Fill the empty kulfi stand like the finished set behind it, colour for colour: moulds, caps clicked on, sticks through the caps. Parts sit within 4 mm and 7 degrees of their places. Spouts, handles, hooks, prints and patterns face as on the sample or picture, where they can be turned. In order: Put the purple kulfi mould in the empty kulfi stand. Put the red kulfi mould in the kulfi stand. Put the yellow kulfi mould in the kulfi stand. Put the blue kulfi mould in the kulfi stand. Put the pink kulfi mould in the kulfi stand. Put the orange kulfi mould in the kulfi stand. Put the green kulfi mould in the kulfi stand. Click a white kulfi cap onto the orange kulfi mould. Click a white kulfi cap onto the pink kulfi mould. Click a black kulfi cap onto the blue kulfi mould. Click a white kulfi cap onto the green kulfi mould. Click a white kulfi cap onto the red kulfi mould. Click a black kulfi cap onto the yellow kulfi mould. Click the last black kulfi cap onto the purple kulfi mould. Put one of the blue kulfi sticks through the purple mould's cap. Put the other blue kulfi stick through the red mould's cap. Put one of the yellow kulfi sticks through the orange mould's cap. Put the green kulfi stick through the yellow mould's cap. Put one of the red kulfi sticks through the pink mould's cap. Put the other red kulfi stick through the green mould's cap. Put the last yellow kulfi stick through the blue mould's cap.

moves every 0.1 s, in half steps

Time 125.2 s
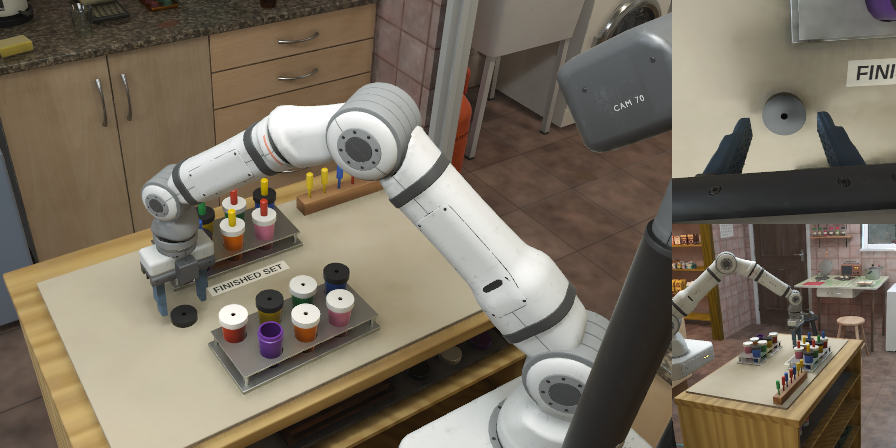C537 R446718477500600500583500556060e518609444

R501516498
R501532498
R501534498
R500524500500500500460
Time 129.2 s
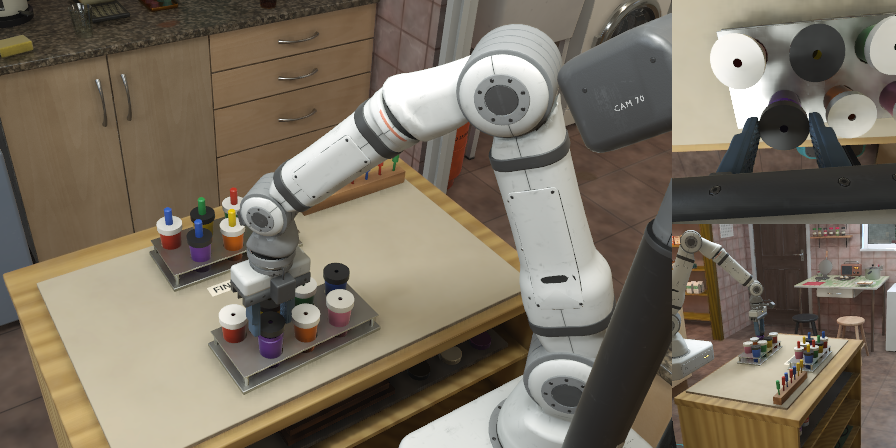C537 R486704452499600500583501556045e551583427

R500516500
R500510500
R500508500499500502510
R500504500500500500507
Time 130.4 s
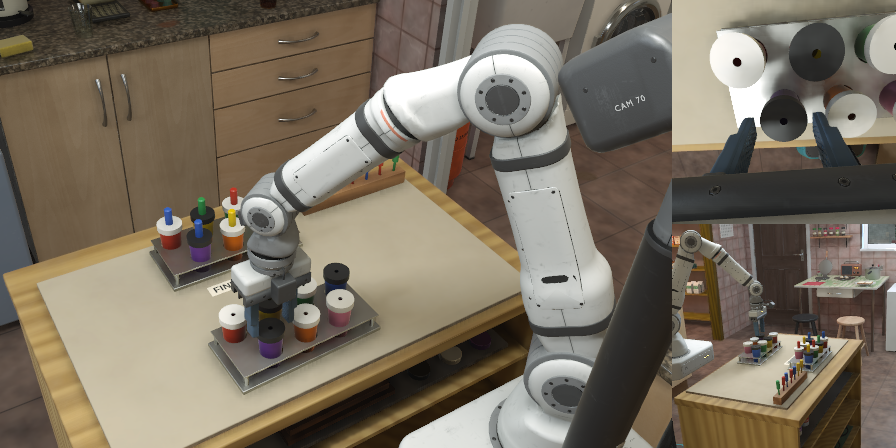C537 R486703452499600500583501556052e551582427

hold
hold
hold
R500500500500500500478
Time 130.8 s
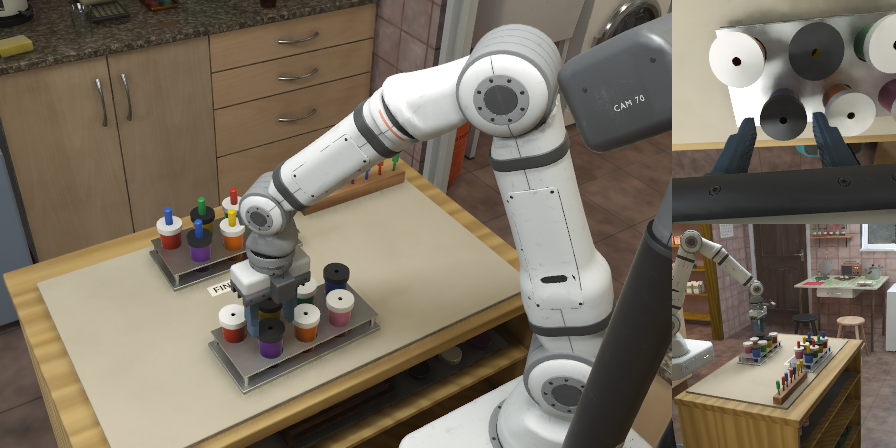C537 R486703452500600500583500556052e551582427

hold
hold
hold
hold
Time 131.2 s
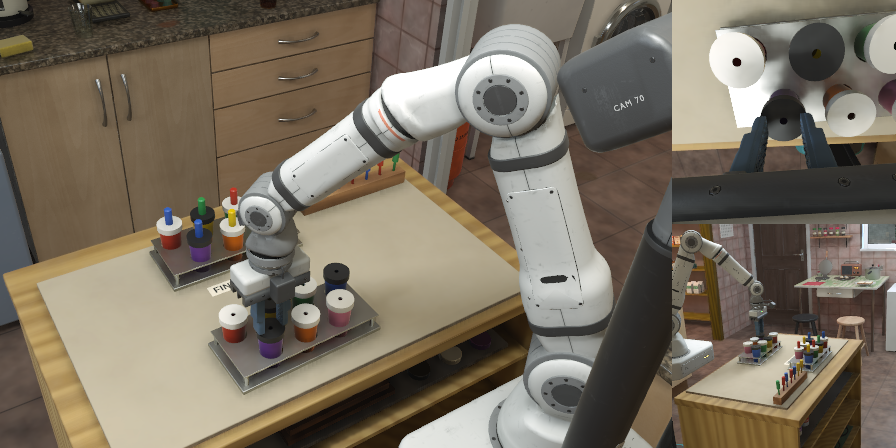C537 R486703452500600500583500556030e551583427

hold
R500502500
R500508500
R500514500
R500518500
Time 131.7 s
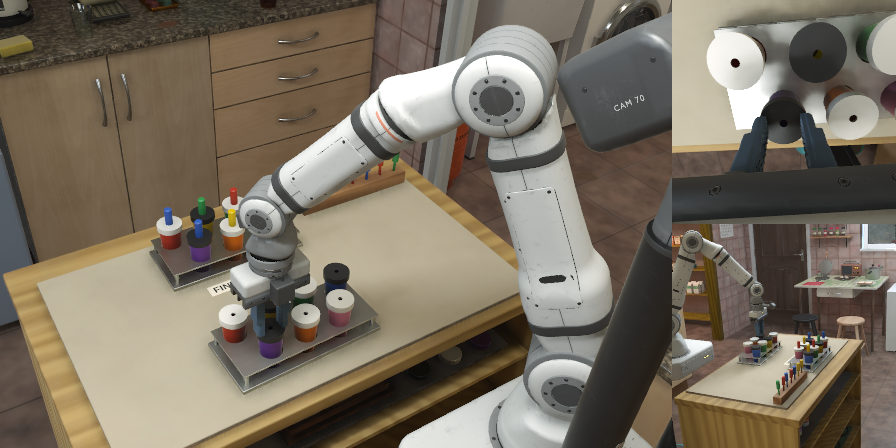C537 R486705452500600500583500556030e550583427

R500522500
R500530500
R500532500
hold
hold
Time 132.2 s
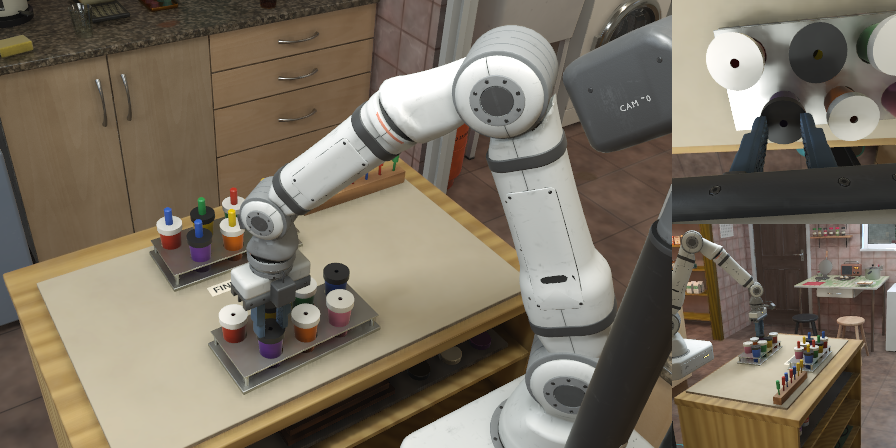C537 R486705452499600500583500556030e549583428

R500512500
R500494500
R503474510
R508456524
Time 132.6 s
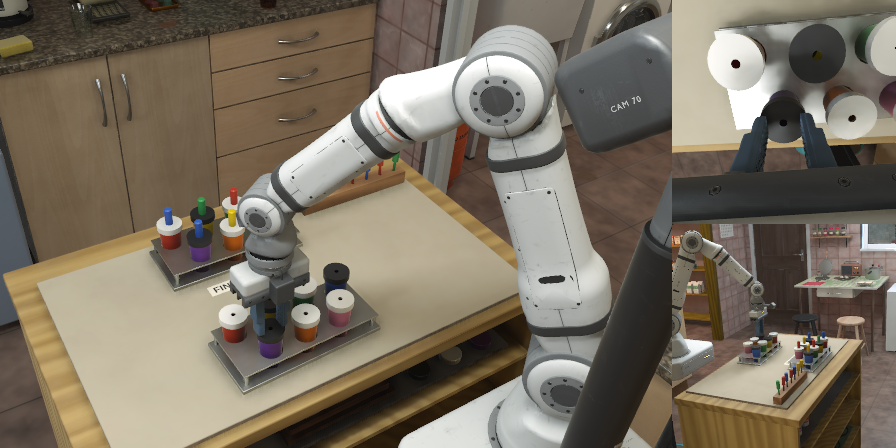C537 R486703453500600500583500556030e551583427

R520454552
R525464579500500500493
R529476597
R534484603
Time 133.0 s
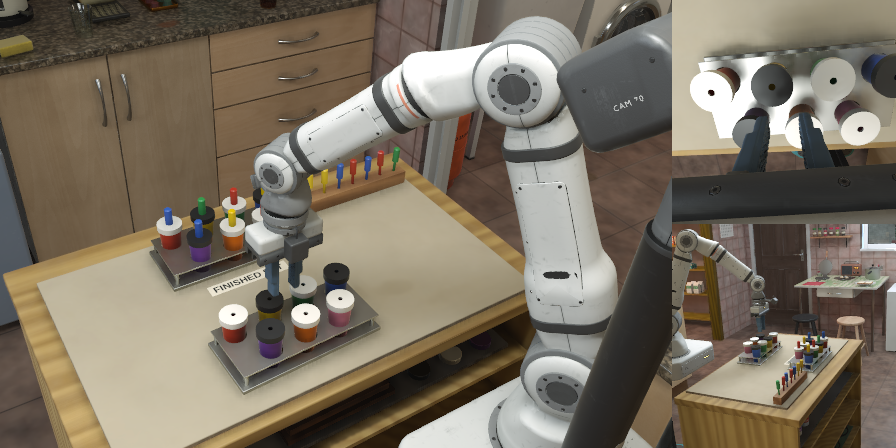C537 R490696465500600499583501556027e556581431

R536490604
R536494604503502499500
R535498606
R535500606
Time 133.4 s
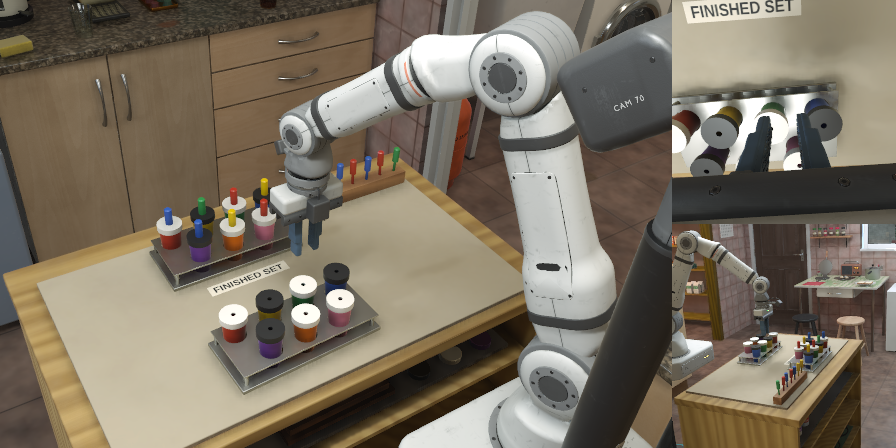C537 R499694490500600500583500556023e557583439

R535500606
R535502606
R536502604
R533504605
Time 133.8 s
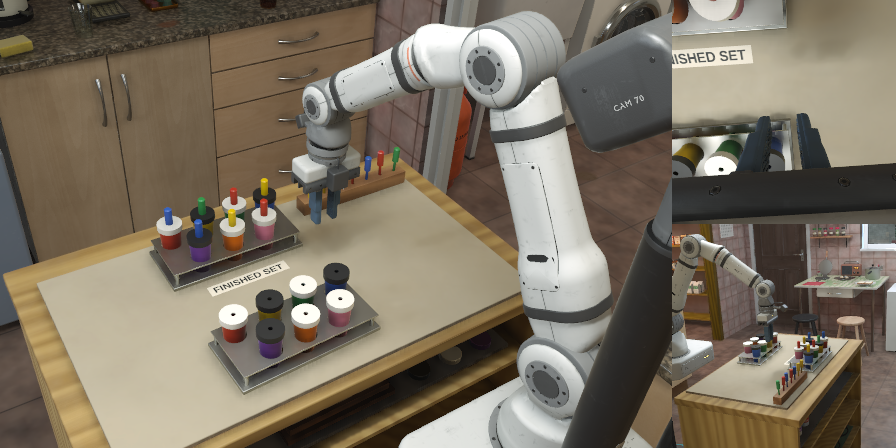C537 R506694513500600500583500556023e556587451

R533504605
R536504604500502500500
R536504604
R536506604503502499500
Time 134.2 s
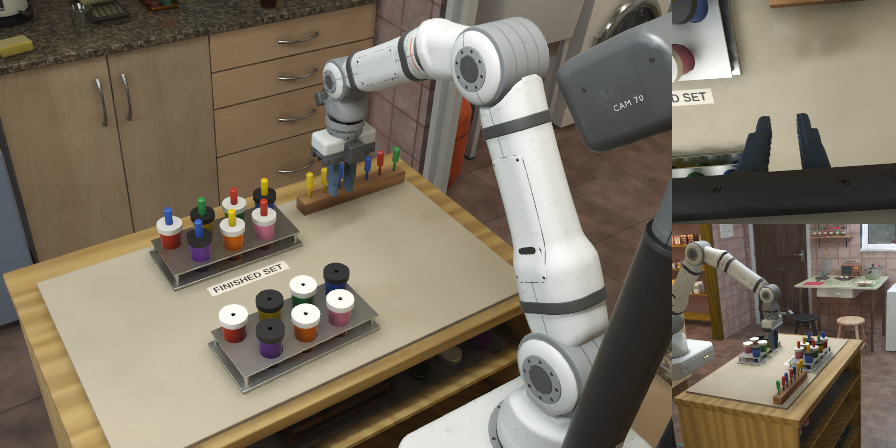C537 R514695535499600499584501555023e556594464

R534508603
R534506603
R535508606
R534510603
